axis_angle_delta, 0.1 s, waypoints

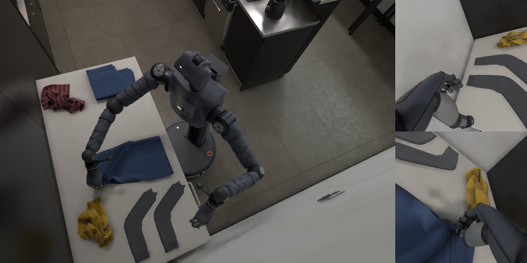R 705 -131 802, 0 0 -100, 67 75 0, 0, tips 17 49 120, 21 62 126, 5 56 124, -12 53 122, -28 55 109. L 499 414 1002, 6 -16 -98, -98 -18 -3, 69, tips 15 -5 125, 22 -88 125, 4 -89 125, -12 -90 122, -27 -88 110. Base. Camera 671 383 2252, -38 -19 -90, -64 76 11

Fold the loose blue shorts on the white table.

right position: 0.1 -0.2 0.3; gripper: 0.0; thumb: 0.4 2.8 -1.8; index: -0.2 -2.7 -1.2; middle: 0.0 -0.8 -0.4; ring: 0.0 0.0 0.0; little: 0.0 0.1 0.0
left position: 0.0 0.0 0.0; gripper: 6.9; thumb: 0.0 -0.1 0.0; index: 0.0 0.0 0.0; middle: 0.0 0.1 0.0; ring: 0.0 0.0 0.0; little: -0.1 -0.4 0.0
base: 0.0 0.0 0.0
